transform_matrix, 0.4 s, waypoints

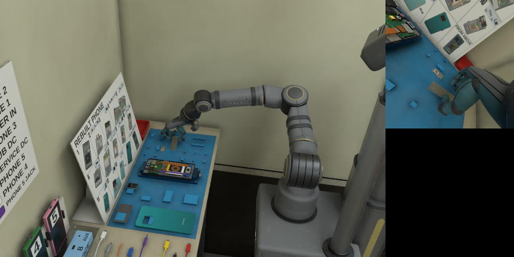R 507 -225 21, -1 -4 -100, 100 -7 -1, 15, tips 14 20 90, 14 59 91, 5 36 62. Base. Camera 265 979 928, 12 -81 -57, -99 -16 3
matrix: 0.073 0.997 -0.013 0.507 0.996 -0.073 -0.045 -0.225 -0.045 -0.009 -0.999 0.021; gripper: 0.015; thumb: 0.014 0.020 0.090; index: 0.014 0.059 0.091; middle: 0.005 0.036 0.062
base: 0.000 0.000 0.000

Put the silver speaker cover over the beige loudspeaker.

matrix: 0.036 0.999 -0.008 0.508 0.998 -0.036 -0.046 -0.229 -0.047 -0.007 -0.999 0.011; gripper: 0.016; thumb: 0.013 0.020 0.090
